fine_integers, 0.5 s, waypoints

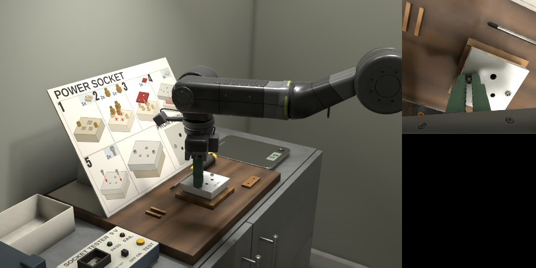R 658 309 79, 0 -1 -100, 71 -71 0, 8. Camera -58 892 550, 72 -59 -36, -63 -78 1
65812,30863,7850,28996,11979,-85,775

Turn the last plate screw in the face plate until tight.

65844,30879,7832,28495,13152,45,2275
